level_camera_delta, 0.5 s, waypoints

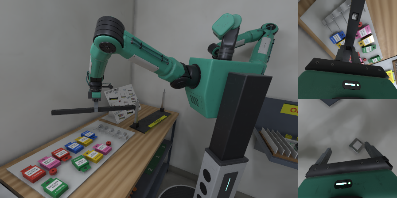R 612 56 1164, 69 57 44, -67 74 9, 110. L -302 364 811, -2 100 -1, 41 0 -91, 24. Base. Camera 608, 3 31 95, 100 -9 0

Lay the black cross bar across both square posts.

R500500500500500500500 L588428556500565498477 B500500500
